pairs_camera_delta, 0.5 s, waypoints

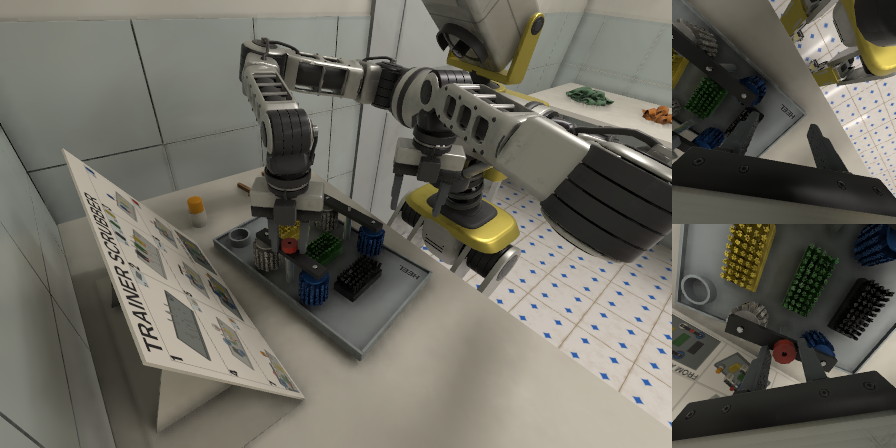R -83 36 593, -7 79 61, 100 8 2, 38. L 150 -35 631, -7 78 62, 98 16 -9, 68. Base. Camera 511, 7 -79 -61

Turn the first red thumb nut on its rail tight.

R: position x=+0 y=+1 z=+0 rotation rx=-0.8 ry=+8.8 rz=+6.9 grip=-37 | L: position x=+0 y=+0 z=+0 rotation rx=+0.1 ry=-0.2 rz=-0.2 | base forward=-1 left=+0 turn_left=+0.0
